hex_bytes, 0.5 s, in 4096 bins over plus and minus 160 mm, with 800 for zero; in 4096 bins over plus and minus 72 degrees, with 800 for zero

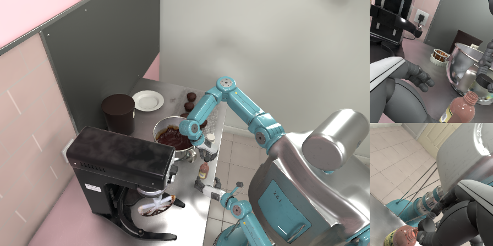R 184 922 682, 0 100 0, 97 0 -22, 11, tips 15 29 124, 15 66 125, 6 45 63. L 190 983 602, -7 42 90, 100 0 7, 70, tips 15 -4 124, 21 -89 125, 4 -90 125. Camera 1076, 6 71 70, 100 -8 0

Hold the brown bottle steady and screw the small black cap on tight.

801800800800800800FFF80080080080080080080080080087C81E95880A8017FA422800800800800800800800800800
